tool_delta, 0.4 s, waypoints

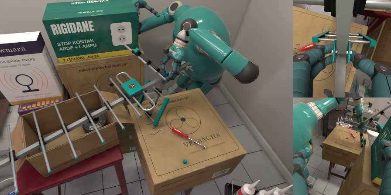R 9 501 1148, 46 27 -84, -81 -26 -53, 126, tips 0 -75 146, 12 74 147, -12 74 147. L 89 594 699, -38 86 -32, -54 7 84, 20, tips 0 17 144, 12 -19 146, -12 -19 146. Camera 865, 0 73 68, 100 0 0

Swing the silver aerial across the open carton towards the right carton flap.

R500500500500500500474t500516499i500482500m500482500 L499500501500500500505t500503500i500496500m500497500
